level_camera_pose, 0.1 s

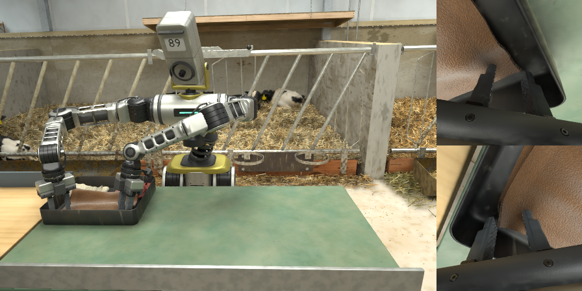R -554 552 1010, 0 100 0, 74 0 67, 36. L -336 554 1002, -23 95 -21, 68 0 -74, 36. Base. Camera 1406, -1 31 95, 100 3 0
R362638503500600500574500567036 L416638501477595479568500426036 B500500500

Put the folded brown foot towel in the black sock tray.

R362632503500600500574500567043 L416633501477595479568500426043
